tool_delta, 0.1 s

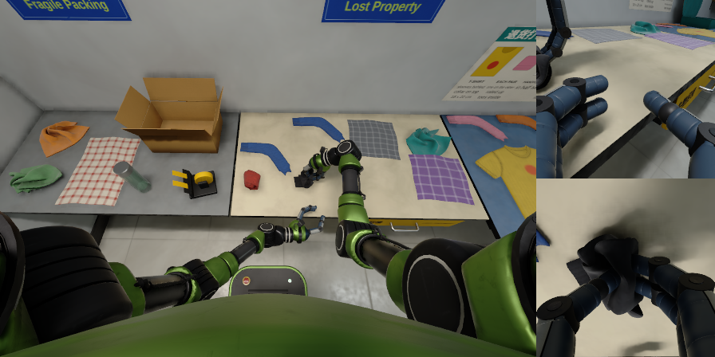R 200 869 473, -14 99 3, 97 14 -18, 6, tips 0 -11 146, 12 11 148, -12 13 147. L 207 863 287, 75 9 65, 66 0 -75, 32, tips 0 25 145, 12 -24 146, -12 -24 147. Base. Head 0 62. Camera 1712, 0 88 47, 100 0 0

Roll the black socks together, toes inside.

R500502500500500500494t500510496i500493497m500492497 L500500500500500500501t500500500i500500500m500499500 B500500500 E501500
